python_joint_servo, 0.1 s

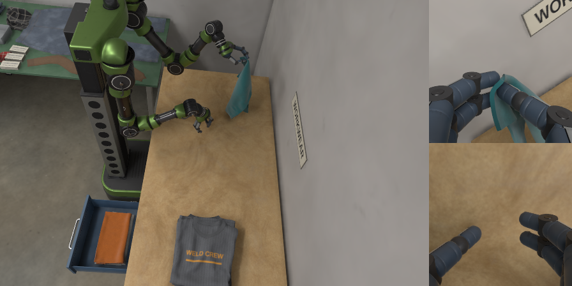R joints -11 -7 120 12 -70 159, 484 -122 934, 11 0 -99, -85 -52 -9, 40, tips 0 -29 145, 12 28 147, -12 28 146. L joints -4 30 121 37 -106 52, 684 98 1286, 93 -17 -33, -34 -75 -57, 0, tips 0 5 141, 12 -9 145, -12 -7 144. Torso joints 683. Base. Camera 383 -1261 2432, 9 56 -82, 99 -1 10
right.servo_j([-0.196, -0.116, 2.098, 0.216, -1.215, 2.780])
right.gripper.move(0.040)
right.move_thumb(0.000, -0.029, 0.145)
right.move_index(0.012, 0.028, 0.147)
right.move_middle(-0.012, 0.028, 0.146)
left.servo_j([-0.076, 0.523, 2.114, 0.642, -1.855, 0.906])
left.gripper.move(0.000)
left.move_thumb(0.000, 0.005, 0.141)
left.move_index(0.012, -0.009, 0.145)
left.move_middle(-0.012, -0.007, 0.144)
torso.move(0.683)
base.move(0.000, 0.000, 0.000)

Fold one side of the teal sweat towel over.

right.move_thumb(0.000, -0.030, 0.145)
right.move_index(0.012, 0.028, 0.146)
left.move_thumb(0.000, -0.014, 0.131)
left.move_index(0.012, 0.007, 0.137)
left.move_middle(-0.012, 0.009, 0.137)
